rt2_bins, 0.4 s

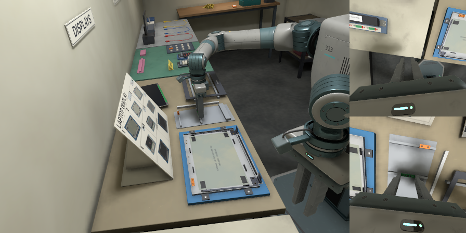R 551 -313 28, 0 0 -100, -18 -98 0, 49. L 563 367 189, 0 -1 -100, 8 -100 1, 22. Base. Camera 875 619 660, -17 -82 -55, -96 27 -11

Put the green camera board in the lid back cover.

0 130 132 140 128 128 128 163 128 128 128 128 128 128 211 128 128 128
